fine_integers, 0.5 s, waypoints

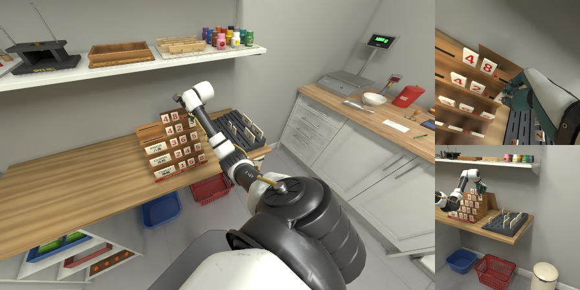R 600 -411 231, 10 11 -99, 93 -37 5, 1, tips 14 38 125, 24 53 126, 6 56 125, -10 43 56, -22 42 51. Base. Head -45 46. Camera 51 -62 686, 49 -49 -72, -70 -71 0
60026,-41066,23096,-25621,-17380,-2190,133,1369,3800,12479,2376,5310,12629,562,5556,12495,-1039,4313,5565,-2220,4161,5066,0,0,0,-7813,7982

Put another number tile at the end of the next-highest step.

61235,-40397,22304,-24969,-18183,-2169,0,1607,5208,11987,2197,4559,12283,595,5030,12246,-1060,4341,5554,-2185,4158,5056,3,3,2,-7788,7985
